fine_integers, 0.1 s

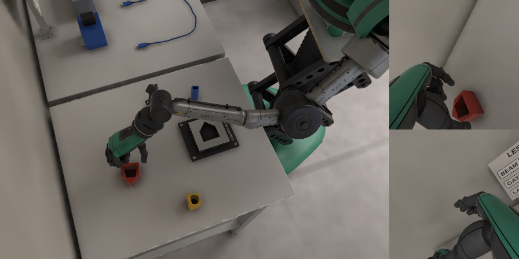R 511 -104 452, 23 95 -20, 97 -24 -1, 96, tips 15 -12 123, 21 106 124, 4 106 125, -13 107 122, -28 104 102. L 667 309 59, 3 35 -94, -100 7 0, 47, tips 15 -4 124, 15 -89 125, 6 -44 74, -10 -40 66, -22 -39 60. Base. Camera 582 641 929, -12 -41 -91, -98 19 4
51108,-10439,45169,-15542,-12051,-12543,9600,1495,-1204,12306,2112,10563,12424,395,10632,12533,-1254,10667,12163,-2811,10436,10223,66704,30866,5882,-19515,20852,3527,4719,1539,-424,12433,1545,-8900,12527,600,-4386,7429,-971,-4038,6611,-2157,-3924,5953,0,0,0

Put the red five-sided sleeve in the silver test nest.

51115,-10421,45173,-15542,-12053,-12544,9600,1492,-1200,12307,2113,10562,12425,393,10631,12533,-1256,10666,12164,-2812,10435,10223,66711,31314,5657,-19508,20843,3530,4018,1539,-924,12433,1545,-8350,12526,602,-4386,7419,-976,-4055,6653,-2140,-3925,5949,-5,-8,0
